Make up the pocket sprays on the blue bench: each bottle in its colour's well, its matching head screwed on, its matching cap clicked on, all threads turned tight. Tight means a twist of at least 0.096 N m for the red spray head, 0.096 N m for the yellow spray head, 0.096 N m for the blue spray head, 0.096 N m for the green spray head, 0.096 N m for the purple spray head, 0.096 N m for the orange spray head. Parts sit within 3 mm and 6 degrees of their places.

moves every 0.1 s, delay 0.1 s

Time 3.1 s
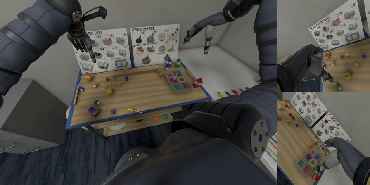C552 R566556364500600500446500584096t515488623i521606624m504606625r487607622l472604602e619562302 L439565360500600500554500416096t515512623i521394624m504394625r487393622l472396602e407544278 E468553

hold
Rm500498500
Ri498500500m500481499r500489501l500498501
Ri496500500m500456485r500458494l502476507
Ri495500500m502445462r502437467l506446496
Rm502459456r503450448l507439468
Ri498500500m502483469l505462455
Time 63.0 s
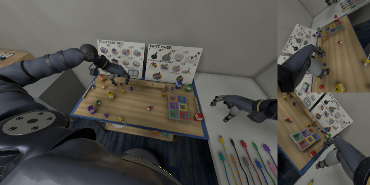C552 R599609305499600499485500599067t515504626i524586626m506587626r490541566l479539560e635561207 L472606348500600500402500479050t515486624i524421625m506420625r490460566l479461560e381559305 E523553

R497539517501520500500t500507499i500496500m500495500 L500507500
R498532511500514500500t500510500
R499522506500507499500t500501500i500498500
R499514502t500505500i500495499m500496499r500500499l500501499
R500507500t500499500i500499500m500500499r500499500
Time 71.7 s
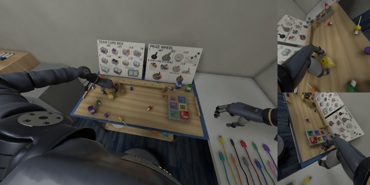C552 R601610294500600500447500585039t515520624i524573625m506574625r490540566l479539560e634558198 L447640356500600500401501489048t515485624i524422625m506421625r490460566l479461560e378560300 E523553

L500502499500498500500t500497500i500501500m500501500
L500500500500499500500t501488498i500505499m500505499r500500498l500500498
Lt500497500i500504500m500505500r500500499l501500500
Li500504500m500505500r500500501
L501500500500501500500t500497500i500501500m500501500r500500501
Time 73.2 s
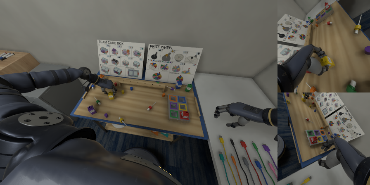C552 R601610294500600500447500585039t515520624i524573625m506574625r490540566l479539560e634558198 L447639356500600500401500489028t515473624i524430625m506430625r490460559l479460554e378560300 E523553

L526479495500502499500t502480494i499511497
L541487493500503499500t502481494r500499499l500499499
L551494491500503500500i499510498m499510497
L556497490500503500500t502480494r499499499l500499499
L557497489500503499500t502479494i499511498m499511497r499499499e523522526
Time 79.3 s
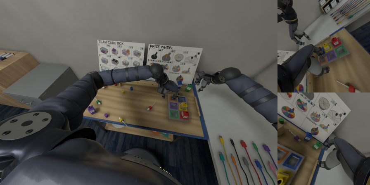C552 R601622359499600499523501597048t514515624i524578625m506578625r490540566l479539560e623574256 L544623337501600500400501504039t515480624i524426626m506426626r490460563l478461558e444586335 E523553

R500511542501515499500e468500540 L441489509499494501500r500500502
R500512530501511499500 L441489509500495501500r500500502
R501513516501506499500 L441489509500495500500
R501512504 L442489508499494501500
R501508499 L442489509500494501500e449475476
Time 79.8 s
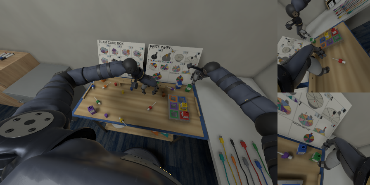C552 R602629376499600500542501591048t514515624i524578625m506579625r490540566l479539560e608575274 L513618342501600500400501493039t515480624i524426626m506426626r490460566l478461559e414580329 E523553

L442489509500494501500
L443489509500494501500
L444490509499494501500
R500500500 L452491508499495500500
L462492506500496500500
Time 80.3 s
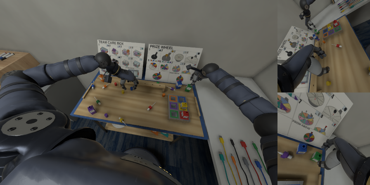C552 R602630376499600500542500591048t514515624i524578625m506579625r490540566l479539560e608576274 L482612347500600500402500482039t515480624i524426626m506426626r490460566l478461559e388566313 E523553

L474495504
L484497503500499501500
L492499502
hold
hold
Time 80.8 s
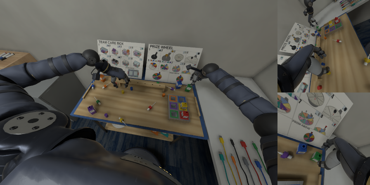C552 R601630376499600500542500591048t514515624i524578625m506579625r490540566l479539560e608576274 L472610348500600500402500479039t515480624i524426626m506426626r490460566l478461559e381560305 E523553

hold
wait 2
R501509500
R502518499
R501523499
R501521500500500499500
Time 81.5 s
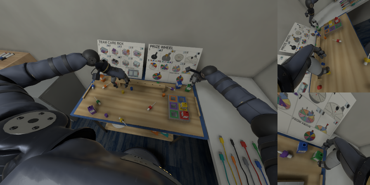C552 R602635376499600500542500591048t514515624i524578625m506579625r490540566l479539560e607578274 L472610348500600500402500479039t515480624i524426626m506426626r490460566l478461559e381560305 E523553

R500516500
R500511500t501506500i500496500m500495500
Rt501512500i500488500m500488500
R500502500500499500500t501508499i500497500m500497499l500500499
R500500500t500502500i500498500m500498500l500501500
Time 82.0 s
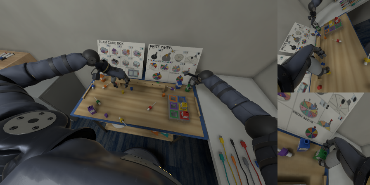C552 R602641376500600500541500591033t515523624i524571625m506571626r490540566l479539560e605581274 L472610348500600500402500479039t515480624i524426626m506426626r490460566l478461559e381560305 E523553

R500500500500500500500t500501500i500498500m500498500
Rt501512497i499491498m500491498r500500498l500500499
R500499500500501500500t502523494i499487497m500487496r500500497l500500497
Rt502527491i498486496m499487495
Rr500500497l501500497
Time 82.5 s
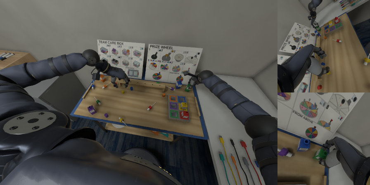C552 R602641376500600500542500591029t516525624i524569625m507569625r490540564l479539558e605581274 L472610348500600500402500479039t515480624i524426626m506426626r490460566l478461559e381560305 E523553

Rt502527491i498486496m499486495r500500497l501501498
Rl501501498
Rt502525492i499486497r500500497l500500498
Rt502524493i499487497m500488496l500500498
R500498499t502522493i499489497m500489496r500501497l500500498
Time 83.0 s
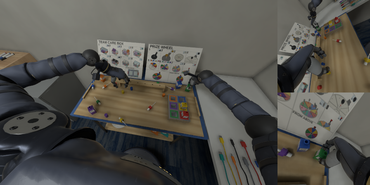C552 R602641376500600500542500591028t515525624i523569625m506569625r490540560l479540554e605581274 L472610348500600500402500479039t515480624i524426626m506426626r490460566l478461559e381560305 E523553

R500488499t501520494i499490497m500490496l500501498
R500475499t501518495i499491498m500491497
R497463496t501517495r499501499l500501499e512482497
R492457489l500501499
R486456481500498500500r500501499
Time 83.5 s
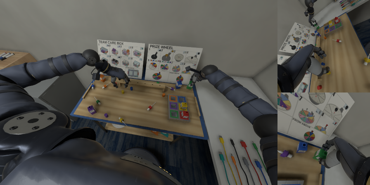C552 R601629374500600500542500591029t515525624i524569625m507569625r490541557l478541552e608577273 L472610348500600500402500479039t515480624i524426626m506426626r490460566l478461559e381560304 E523553

R480462473500496500500
R474476464499495500500t501520495i499490498m499490497r500501499
R469489458499494500500
R466497454499492500500t502521494i499489497e517501476
R465500453499492501500t502520494i499490497e515500477
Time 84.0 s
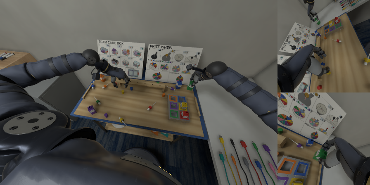C552 R588615357501600501534499594029t515525624i524569626m506569625r490543556l478542551e618573264 L472610348500600500402500479039t515480624i524426626m506426626r490460566l478461559e381560305 E523553

R464501452499492501500t502518495e512501480
R463502452499491500500i499491498m500491497r500501500
R464501452499491500500
R465502453499492501500 L500499500
R468511458499494501500t501518495
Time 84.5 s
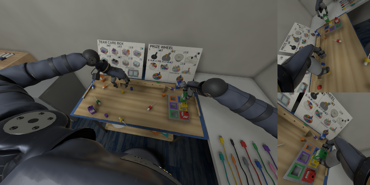C552 R570615332501600501519499598029t515525624i524569625m506569625r490543556l478542551e624574254 L472610348500600500402500479039t515480624i524426626m506426626r490460566l478461559e381560305 E523553

R473520465499495500500e500512493
R482528476e498514494
R490531486e497515494
R495525494e498512495
R499516498e499507497
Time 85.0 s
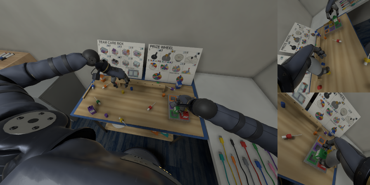C552 R559628318501600500514500599029t515525624i524569625m506569625r490543556l478542551e624581249 L472610348500600500402500479039t515480624i524426626m506426626r490460566l478461559e381560305 E523553

R500508500
hold
hold
Rt501517496
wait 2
R500506500501501501500
R500512499
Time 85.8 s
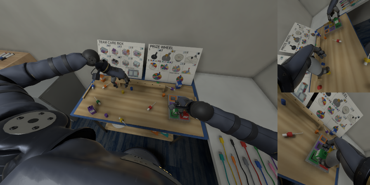C552 R559631318501600500514500599029t515525624i524569625m506569625r490543556l478542551e624583249 L472610348500600500402500479039t515480624i524426626m506426626r490460566l478461559e381560305 E523553

R500516499501501500500i499492498m499492497
R500516500t501517496
R500515500
R500512500
R500507500
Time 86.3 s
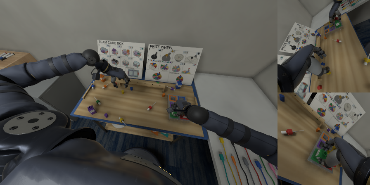C552 R559638318500600501515499599029t515525624i524569625m506569625r490543556l478542551e623587247 L472610348500600500402500479039t515480624i524426626m506426626r490460566l478461559e381560305 E523553

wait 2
Rt501513497i499494499m500494498
R500500500t500504499i500498499m500498499
R500500500501501500500t500499500i500501500m500501500
R500498500t500498500i500502500m500502500
R500489500500500500500t500497500i500503500m500503500
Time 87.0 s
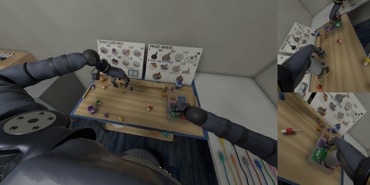C552 R559640318500600502516498599031t515523624i524569625m506570625r490543556l478542551e622588247 L472610348500600500402500479039t515480624i524426626m506426626r490460566l478461559e381560305 E523553

R501479501500499500500t500497500i500504500m500503500
R504475510500498500500r500499501l500500501e504484507
R508478522500498500500t500496500i500504500m500504500r500500503l500500503e503483511
R513486537499497500500t500495500i500505500m500505500r500498506l501498505
R517493547499496501500r500499503l500499503
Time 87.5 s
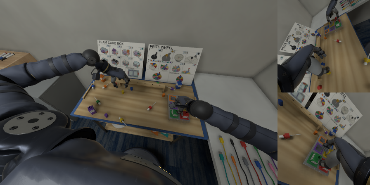C552 R561631323500600502514498599040t515519624i524574625m506574625r490543557l478542552e623582250 L472610348500600500402500479039t515480624i524426626m506426626r490460566l478461559e381560305 E523553

R520495552500496501500r500497504l501498504
R521496553500496500500m500501500r500499505
R520496553500496500500l501499503e488490525
R519496553501496500500r500500502l500500502e486490526
R520496552501496500500r500500501e483492527
